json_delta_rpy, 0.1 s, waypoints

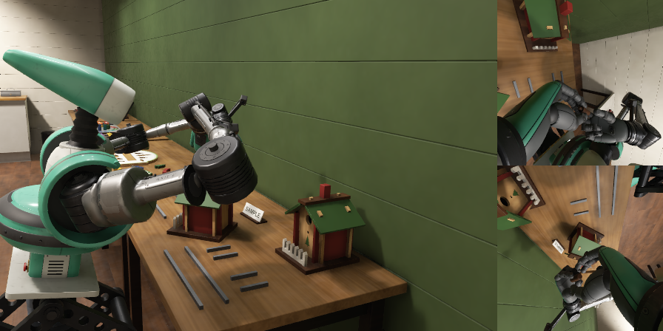R 449 50 361, 73 68 -6, -25 18 -95, 34, tips 15 22 124, 24 71 126, 6 72 125, -10 41 65, -22 39 60. L 462 70 358, -66 -75 5, -49 48 73, 2, tips 15 -37 124, 23 -59 126, 6 -48 123, -10 -43 56, -22 -42 51. Base. Camera -1 -1081 576, 42 88 -23, 91 -42 2

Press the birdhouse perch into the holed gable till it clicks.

{"right": {"position": {"x": -0.7, "y": -0.8, "z": 0.1}, "rotation": {"roll": -0.1, "pitch": 0.0, "yaw": 0.1}, "grip": 0.34, "thumb": {"thumb_x": 0.1, "thumb_y": 1.6, "thumb_z": 0.0}, "index": {"index_x": 0.0, "index_y": -1.5, "index_z": 0.0}, "middle": {"middle_x": 0.0, "middle_y": -0.1, "middle_z": -0.3}, "ring": {"ring_x": 0.0, "ring_y": 0.1, "ring_z": -0.4}, "little": {"little_x": 0.0, "little_y": 0.1, "little_z": -0.5}}, "left": {"position": {"x": -0.5, "y": -0.6, "z": -0.5}, "rotation": {"roll": 0.8, "pitch": -0.4, "yaw": 0.2}, "grip": 0.00, "thumb": {"thumb_x": 3.6, "thumb_y": -11.4, "thumb_z": -3.5}, "index": {"index_x": -2.2, "index_y": 11.9, "index_z": -4.6}, "middle": {"middle_x": -0.2, "middle_y": 0.5, "middle_z": 0.0}, "ring": {"ring_x": -0.1, "ring_y": -0.3, "ring_z": -0.2}, "little": {"little_x": 0.7, "little_y": 0.3, "little_z": -0.5}}, "base": {"forward": 0.1, "left": 0.3, "turn_left": 0.0}}
